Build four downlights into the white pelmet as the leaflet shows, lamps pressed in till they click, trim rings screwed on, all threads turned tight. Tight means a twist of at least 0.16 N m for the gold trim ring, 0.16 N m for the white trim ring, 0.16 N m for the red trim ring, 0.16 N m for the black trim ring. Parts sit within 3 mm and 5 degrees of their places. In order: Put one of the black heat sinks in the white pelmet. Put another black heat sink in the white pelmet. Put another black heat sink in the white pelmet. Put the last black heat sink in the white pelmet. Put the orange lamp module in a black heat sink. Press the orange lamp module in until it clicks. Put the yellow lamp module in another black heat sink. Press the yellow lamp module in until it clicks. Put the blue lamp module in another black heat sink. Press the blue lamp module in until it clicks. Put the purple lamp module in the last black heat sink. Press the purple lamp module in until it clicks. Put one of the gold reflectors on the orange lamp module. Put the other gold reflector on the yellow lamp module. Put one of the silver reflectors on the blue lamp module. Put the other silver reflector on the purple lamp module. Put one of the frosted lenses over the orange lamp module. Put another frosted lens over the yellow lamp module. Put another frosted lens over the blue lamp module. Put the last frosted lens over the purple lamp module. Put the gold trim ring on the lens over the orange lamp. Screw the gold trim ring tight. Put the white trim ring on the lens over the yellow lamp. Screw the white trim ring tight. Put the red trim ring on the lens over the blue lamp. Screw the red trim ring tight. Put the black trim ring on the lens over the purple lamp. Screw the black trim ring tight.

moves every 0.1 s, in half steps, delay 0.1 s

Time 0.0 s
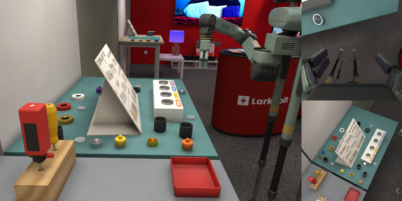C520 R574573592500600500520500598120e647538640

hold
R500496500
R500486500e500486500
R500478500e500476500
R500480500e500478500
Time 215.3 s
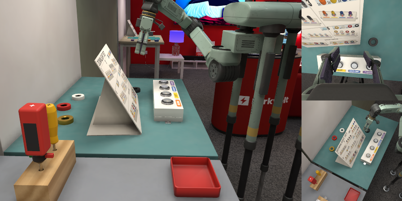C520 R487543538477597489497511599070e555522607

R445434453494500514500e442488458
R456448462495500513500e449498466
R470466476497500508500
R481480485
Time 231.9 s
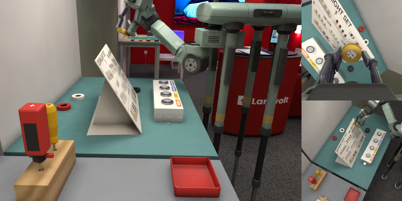C520 R474519522462590481417475550058e497513608

B498483500
B499489500
B499494500
hold
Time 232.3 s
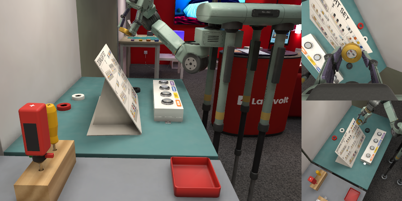C520 R475519529462590481417475550058e498513616

hold
hold
hold
hold
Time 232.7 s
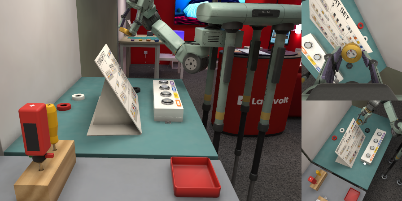C520 R475519529462590481417475550058e498513616

R509512492501494499500
R521524481504488496500
R532540470509482495500
R541548462510476493500
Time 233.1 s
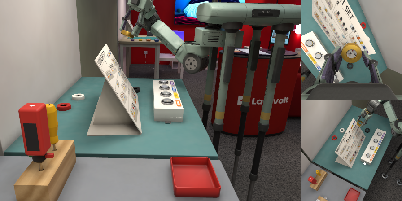C520 R478523526464591481414476545058e497514616

R550560454510470493500
R556568448510466490500e472514464
R559570446512464489500e472514458
R559570446515464489500
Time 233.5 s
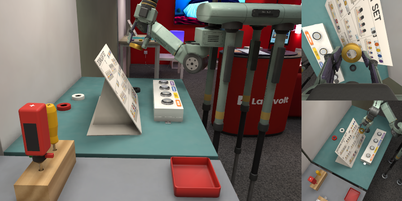C520 R488536517473595482405477523058e492516609

R557570447513464491500
R559572446512464489500
R560572447512466489500
R560570447513466491500e479514430
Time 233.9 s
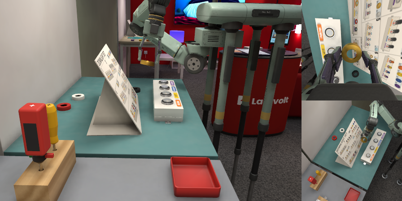C520 R501551505484598486401483496058e485520597

R559570446513464491500e480516426
R559570446513464491500e482522419
R557570447512466489500e485526419
R556568448510466490500
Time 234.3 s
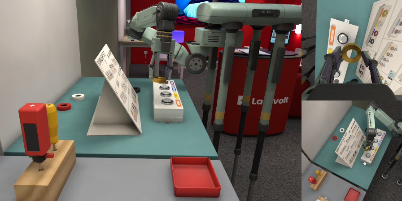C520 R513565494493600493405492470058e481523581

R548556455509470492500
R537544466507478493500
R522526480504488496500
R512514489501492499500
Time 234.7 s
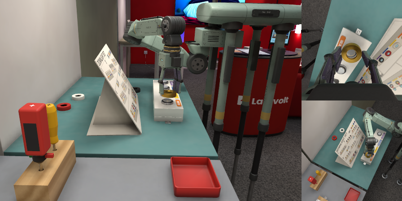C520 R522577486499600500412499452058e480529566

hold
R501502499
hold
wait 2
R494504511
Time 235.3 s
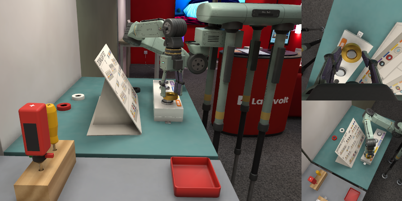C520 R523578485500600500413500450058e480530563

R488508522
R485514525
R486518521
R492520512501500499500e495506515
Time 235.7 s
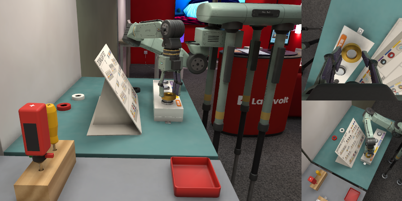C520 R521579488500600500413500450058e478531567

R498516504
R500512500
R500508500
hold
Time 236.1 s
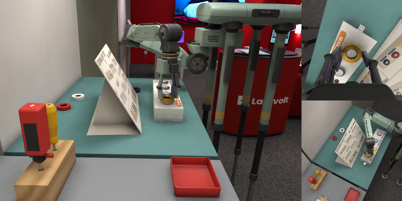C520 R520583490500600500413501450058e478533569

hold
R499502501500544500500
R499502501500588500500e501496504
R499502501500608500500e501496504
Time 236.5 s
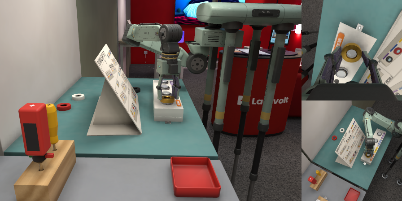C520 R520583490500600500405500468058e478532569

R499502501500610500500e499504501
R500504503501610501500e501496504
R500504503501610501500e499502501
R500504503500610500500e497508500
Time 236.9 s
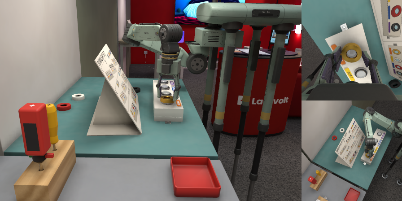C520 R520583490500600500410500543058e478531569

R500504503500610500500e497504503
R501504504500608500500e500502500
R503504503500612500500e500498503
R503504503500612500500e500502500
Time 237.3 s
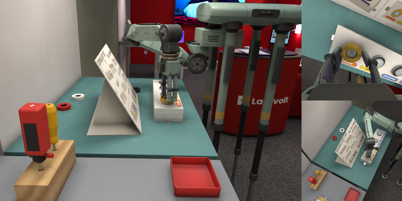C520 R520583490500600500466500594058e478532569

R503504503500610500500e501496501
R503504503501610501500
R504504502503602500500e510476505
R504504502501566499500
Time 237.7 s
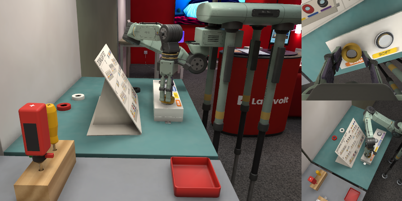C520 R521583490500600500542500591058e479530570

R501504501500528500500
R504502502
hold
R500500500500500500500
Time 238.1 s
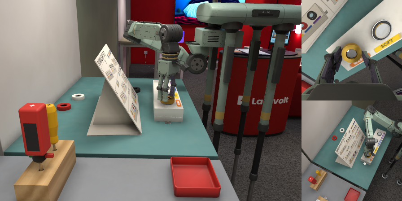C520 R520583490500600499560501580058e479528571

hold
hold
hold
R503502500501494501510
R503502500503482500509
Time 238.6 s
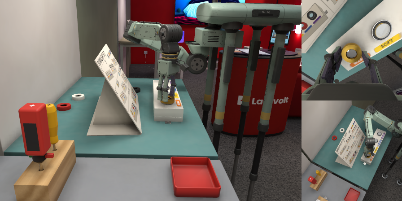C520 R520583490500600499560501580058e479528571

R503502500501446499500
R501502499500414500500
R500502500500396500500e485544484
R500500500500394500500
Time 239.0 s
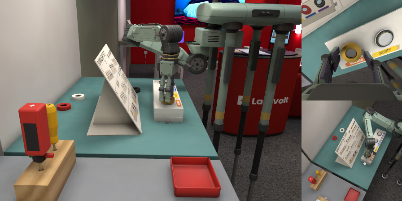C520 R521583490500600500529500596068e477533569

R499502499500392500500
R500502500500390500500e495522491
R500502500500394500500e500504497
R500500500500394500500e503492500
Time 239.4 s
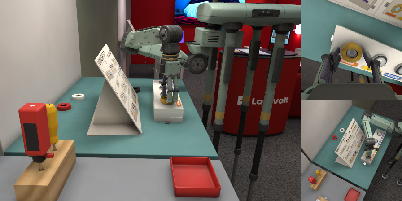C520 R521584490501600500453500588067e475541566

R499502499500392500500e500498500
R499502499499390501500e499506499
R500502500500392500500e500500500
R500502500500394500500e500500500
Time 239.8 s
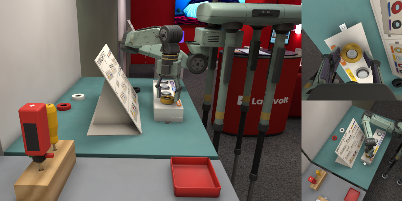C520 R521584490500600500405500530067e475541566

R500500500500394500500e501494501
R500502500500390500500e497510497
R499502499500390500500e500498500
R499502499500394500500e499504499
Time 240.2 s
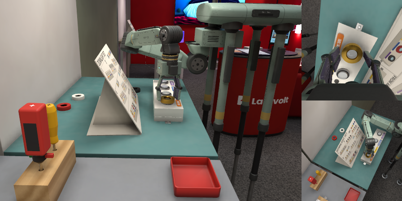C520 R521584490500600500411500455067e475541566

R500500500500392500500e503490503
R501500501500392500500e500502500
R500500500500390500500e500500500
R500500500500392500500e499502501
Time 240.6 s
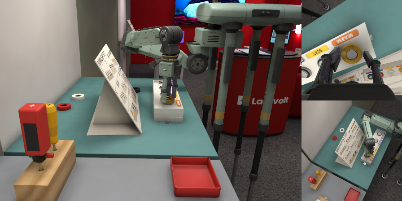C520 R521584490500600500468500405067e475541566

R500500500500392500500e501492504
R500500500500394500500e500498503
R500500500500394500500e497510497
R500500500500390500500e499502501
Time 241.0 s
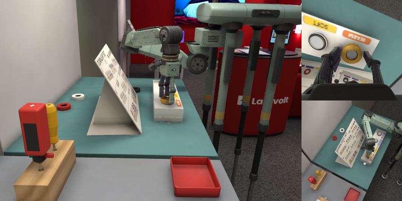C520 R521584490500600500542500409067e475541566

R500500500500392500500e499506499
R500500500500392500500e501496501
R501500499500390500500e499504499
R500500500500398500486
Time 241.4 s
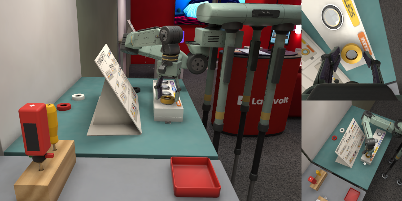C520 R521584490500600500594500466067e475542566

R500500500500422500500e495526491
R499502499500456500500
R500500500500480500500
hold
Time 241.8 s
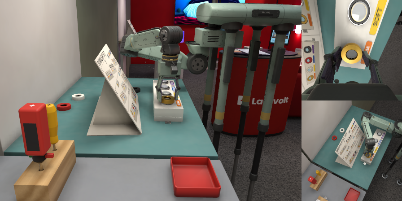C520 R521584490500600500598500521059e474545564

R500500500500498500491
hold
R500500500500506500500
R500500500500542500500e503484506
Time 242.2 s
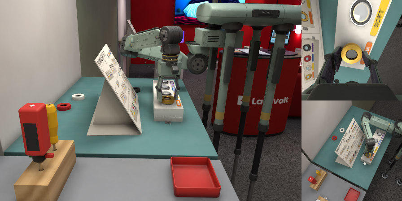C520 R521584490500600500597500523058e474546564

R500500500500584500500e507466513
R500500500500606500500
R500500500500612500500e511454517
R500500500500612500500
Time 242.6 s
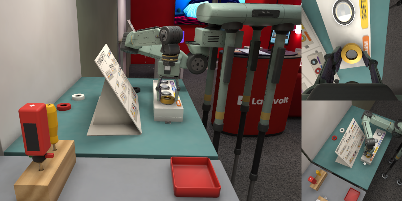C520 R521584490500600500597500475058e475540566

R500500500500612500500e515450519
R500500500500612500500e508476509
R501500501500612500500e503494503
R501500501500610500500e497508497
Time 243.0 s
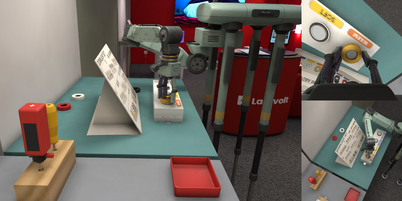C520 R520585490500600500549500413058e478532569

R501500501500612500500
R501500501500612500500e499502499
R501500501500612500500e500500500
R500500500500610500500e499506499
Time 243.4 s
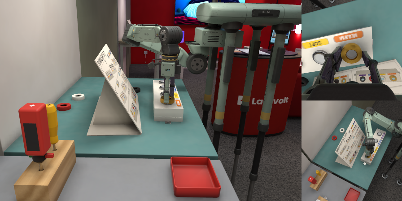C520 R520585490500600500472500404058e478532569

R501500499500610500500e501496501
R501500499500610500500e499502501
R501500499500612500500e501496501
R501500499500612500500e499502501
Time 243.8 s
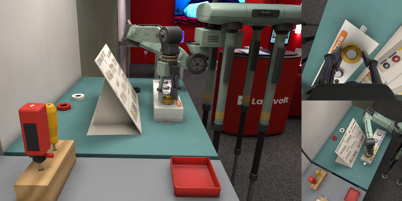C520 R520585490500600500412500452058e478532569

R501500499500610500500e497508497
R501500499500612500500e499504499
R501500499500610500500e499502499
R501500499500612500500e500496500
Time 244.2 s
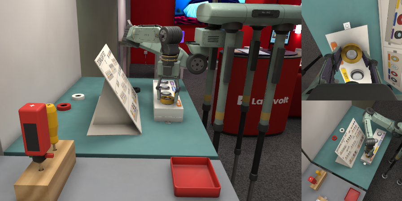C520 R520585490500600500404500529058e478533569

R501500499500612500500e500500497
R501500499500612500500e503496497
R500500497500612500500e500502497
R499500499500612500500e501498499
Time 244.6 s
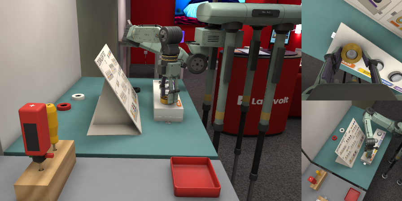C520 R521585490500600500454500589058e478532569

R499500499500612500500e499508496
R499500499501612501500e501496499
R499500499500604500500
R499500499500566500500
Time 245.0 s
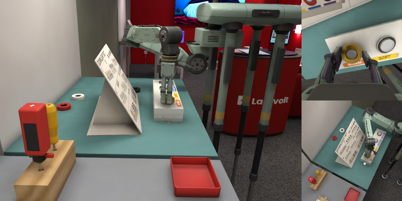C520 R521585490500600500531500595058e478533569

R499500499500528500500
hold
hold
R500500500500494500510
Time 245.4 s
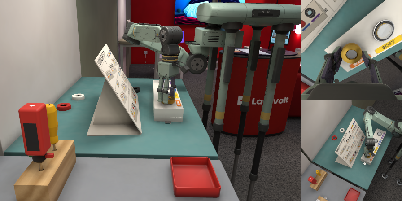C520 R521585490500600500558500581058e479530570

R500500500500482500509
R500500500500444500500
R500500500500408500500
R500500500501390501500e486544483
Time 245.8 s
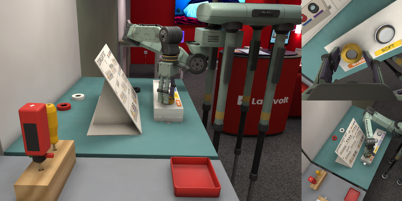C520 R521585490500600500550500587067e478532569

R500500500501386501500
R500500500500386500500e491540484
R499502499500386500500e497512494
R500502500500386500500e500502497
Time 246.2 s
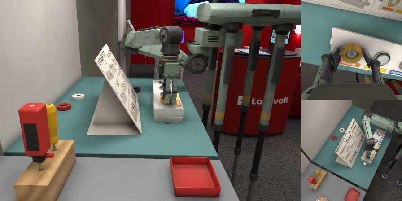C520 R521585490500600500464500593067e475542566

R500500500500384500500e503492500
R500500500500384500500e500504497
R500500500500386500500e501494501
R501500501500386500500e500500500
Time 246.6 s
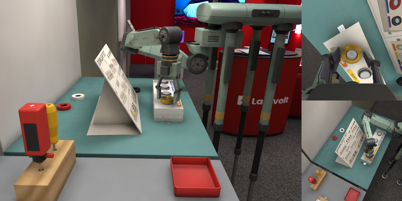C520 R520585490500600500407500537067e475542566

R500500500500386500500e501492501
R500500500500386500500e500504497
R500500500500386500500e501494501
R500500500500384500500e499504499
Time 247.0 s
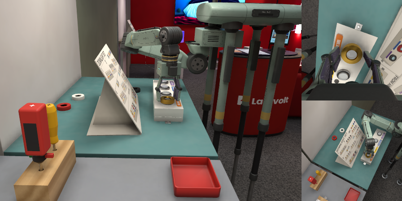C520 R520585490500600500409500458067e475541566

R500498500500386500500e500498500
R500500500500386500500e499506499
R500500500500390500486e500502500
R500500500500420500500
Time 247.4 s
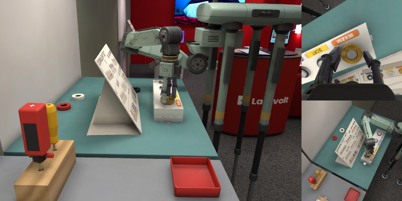C520 R520585490500600500470500405067e475542566

R500500500500452500500e499506499
R500500500500478500500
hold
hold
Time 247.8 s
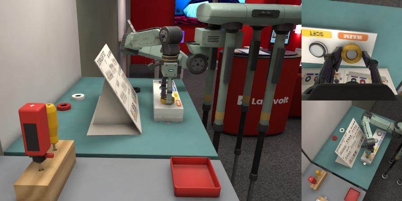C520 R521585490500600500511500401059e475543565

R500502500500502500492
hold
hold
R500502500500546500500
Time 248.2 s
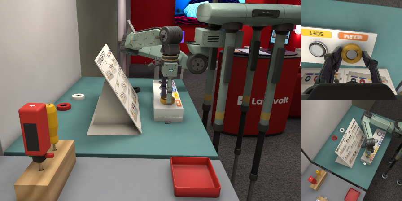C520 R521585490500600500511500401058e475543565

R500502500500592500500e508464514
R500502500500616500500
R500502500500616500500e515448519
R500502500500618500500e509468513
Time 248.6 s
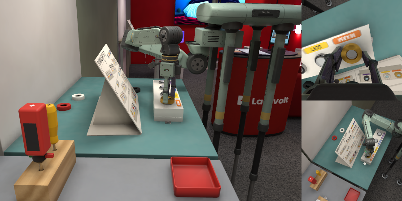C520 R520585490500600500470500405058e476537567

R500502500500618500500e505484506
R500502500500618500500e501498499
R500502500500614500500e501496501
R500502500500614500500e497508497
